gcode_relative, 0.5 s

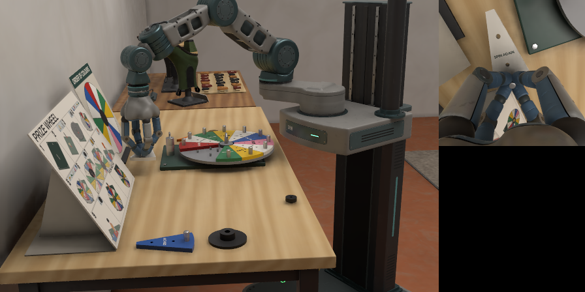R 601 -167 76, 0 0 -100, 10 100 0, 6, tips 0 -12 157, 13 0 157, 0 13 157, -12 0 157. Base. Camera 1230 1216 552, -52 -80 -30, -83 55 -3

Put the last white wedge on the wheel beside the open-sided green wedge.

G91 G1 X-94.9 Y63.8 Z11.3 A0.0 B0.0 C-15.5 S0.0
